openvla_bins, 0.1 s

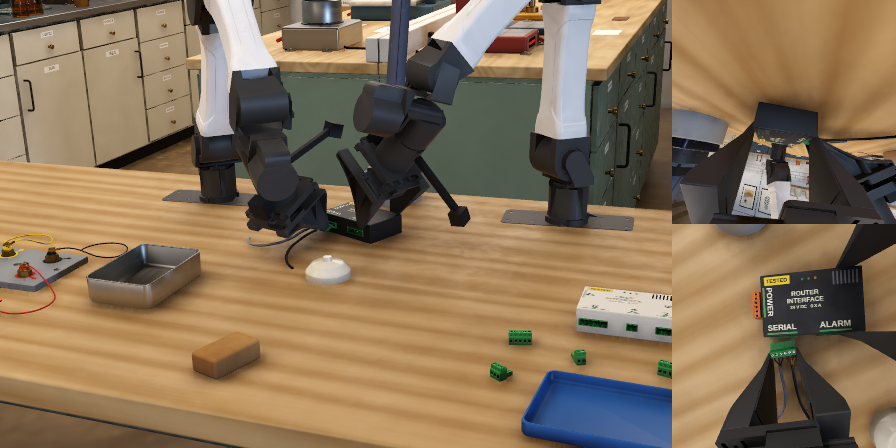R -30 -5 1456, 31 74 60, 78 17 -61, 30. L 66 -10 1442, -45 56 70, -72 24 -65, 70. Camera 479, -4 -95 -32

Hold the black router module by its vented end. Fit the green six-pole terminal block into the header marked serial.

129 128 129 128 128 128 67 128 128 128 128 128 128 202
